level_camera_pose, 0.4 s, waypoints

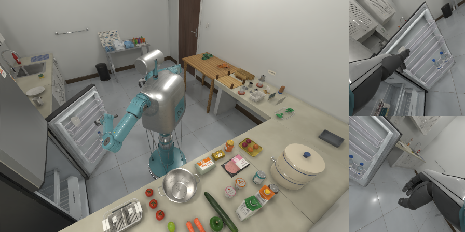R -386 977 1556, -15 99 7, -89 -17 42, 20, tips 16 29 124, 21 65 126, 4 64 126. L -637 992 937, -16 98 7, 89 17 -42, 0, tips 64 -96 80, 23 -81 105, 5 -84 111. Base. Camera 1950, -1 68 73, 100 1 0
R404744639485599507411483542020t500500500i500500500m500500500 L341748484484598507589517458000t500500500i500500500m500500500 B500500500

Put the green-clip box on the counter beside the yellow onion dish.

R404744639485599507411483542021t500500499m500501500 L341748484484598508589518458000t500501500i500501500 B475436355
